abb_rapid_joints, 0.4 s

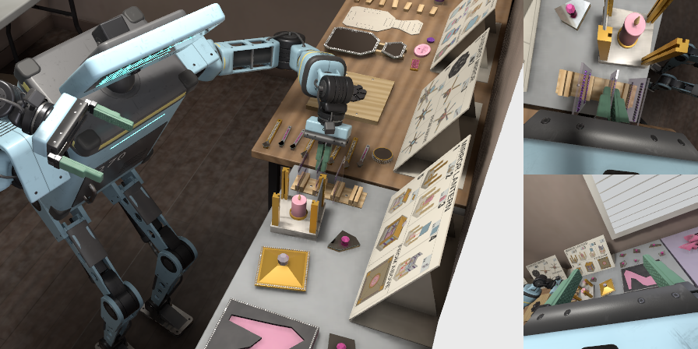R joints 42 113 46 133 102 -51 -123, 403 -226 480, 86 40 -32, 36 -92 -17, 110. L joints 84 72 -44 112 -84 85 -36, 474 342 89, 11 -35 -93, -95 -31 0, 4. Torso joints 328. Base. Camera 1144 -700 1196, -47 56 -68, 77 64 0
T_ROB_R: MoveAbsJ [42.3,112.7,45.9,133.4,101.5,-50.9,-122.9], vmax, fine, tool0;
T_ROB_R: g_MoveTo 110.0;
T_ROB_L: MoveAbsJ [84.1,71.9,-44.4,112.0,-84.1,85.0,-36.2], vmax, fine, tool0;
T_ROB_L: g_MoveTo 3.8;
Set_torso [328.4];
Set_base [0.0,0.0,0.0];

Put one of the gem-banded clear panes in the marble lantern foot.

T_ROB_R: MoveAbsJ [42.2,112.6,45.7,133.6,101.3,-50.8,-122.8], vmax, fine, tool0;
T_ROB_L: MoveAbsJ [95.6,68.9,-40.9,110.3,-78.9,97.3,-31.2], vmax, fine, tool0;
T_ROB_L: g_MoveTo 0.4;
Set_torso [329.9];
Set_base [0.1,-0.2,0.0];
